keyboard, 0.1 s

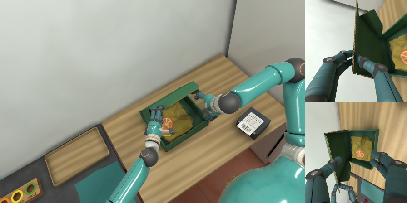R 86 894 541, -31 82 48, 45 57 -69, 69, tips 0 -44 145, 12 43 147, -12 43 147. L -96 887 536, 18 15 97, 10 98 -17, 0, tips 0 5 144, 12 -10 147, -12 -8 146. Base. Camera 1189, -12 83 54, 99 15 0

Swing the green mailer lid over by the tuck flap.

L> f3 i1 j1 middle 0 1 -1
